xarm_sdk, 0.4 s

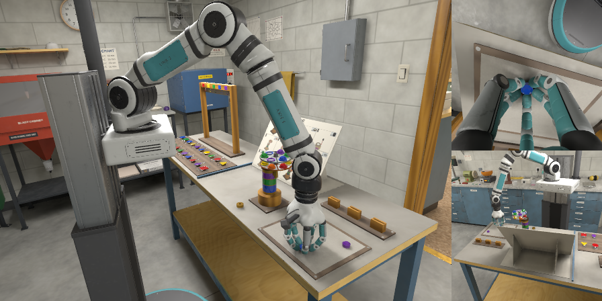R 480 -321 15, -1 0 -100, 42 91 0, 20, tips 0 -19 147, 19 -6 147, 11 15 147, -10 14 147, -18 -6 147. Base. Camera 121 -896 535, 23 92 -32, 96 -26 -6
arm.set_servo_cartesian([479.8, -320.8, 15.3, -179.9, -0.3, 155.4])
arm.set_gripper_position(110)
arm.move_thumb(0.0, -19.2, 146.8)
arm.move_index(19.0, -6.3, 146.7)
arm.move_middle(10.7, 14.7, 146.9)
arm.move_ring(-9.8, 14.0, 146.9)
arm.move_little(-18.0, -6.0, 146.6)
base.move(0.0, 0.0, 0.0)

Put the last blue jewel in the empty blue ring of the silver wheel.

arm.set_servo_cartesian([479.9, -320.8, 16.2, -179.9, -0.3, 155.4])
arm.set_gripper_position(15)
arm.move_thumb(0.0, -12.1, 144.0)
arm.move_index(10.1, -2.8, 142.7)
arm.move_middle(5.3, 7.3, 142.8)
arm.move_ring(-4.4, 6.3, 142.9)
arm.move_little(-9.0, -3.0, 143.5)
